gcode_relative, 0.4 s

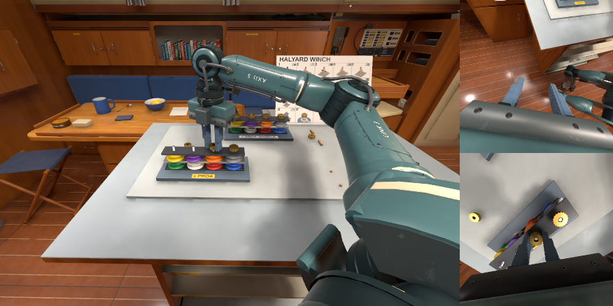R 471 -311 100, 0 0 -100, -94 -34 0, 24. L 419 280 172, 22 -55 -81, -93 -37 0, 50. Base. Head -40 33. Camera 97 -57 369, 64 -54 -55, -64 -77 0

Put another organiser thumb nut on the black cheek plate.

T1 G91 G1 X0.6 Y0.3 Z0.8 A-0.1 B-0.2 C-34.5 S0.8
